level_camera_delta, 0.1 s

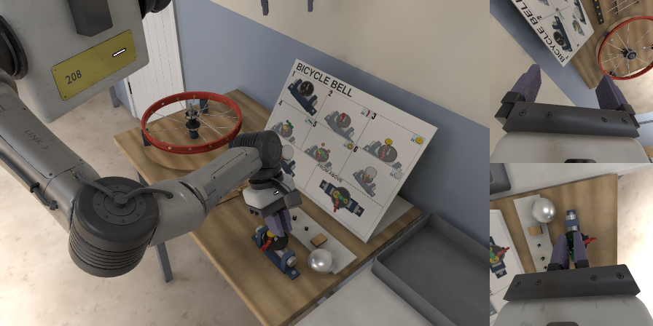R 66 608 508, 27 90 -35, -79 0 -61, 11. L 99 300 922, 10 99 -14, -99 12 12, 94. Base. Camera 1539, -1 65 76, 100 1 0

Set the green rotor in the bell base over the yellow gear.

R500501501500500500498 L500500500
